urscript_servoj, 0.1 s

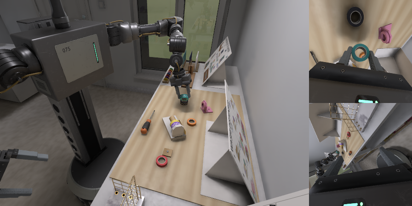R joints -33 70 49 126 -66 21 142, 377 -409 193, 42 65 -63, -17 -63 -76, 110. L joints 95 55 -103 119 -67 -18 73, 517 322 106, 34 -8 -93, 92 21 32, 49. Torso joints 676. Base. Camera 825 -440 641, -45 67 -59, 84 55 -2
servoj([-0.5810, 1.2244, 0.8492, 2.2014, -1.1600, 0.3739, 2.4762]) # right
rq_move(0) # right
servoj([1.6578, 0.9514, -1.8052, 2.0844, -1.1650, -0.3129, 1.2773]) # left
rq_move(142) # left
set_torso([0.676])
set_base([0.000, 0.000, 0.0000])

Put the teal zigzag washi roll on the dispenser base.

servoj([-0.5808, 1.2240, 0.8481, 2.2011, -1.1589, 0.3733, 2.4749]) # right
servoj([1.5320, 0.9528, -1.7345, 2.1835, -0.9876, -0.3908, 1.5486]) # left
rq_move(156) # left
set_base([0.000, 0.000, 0.0002])
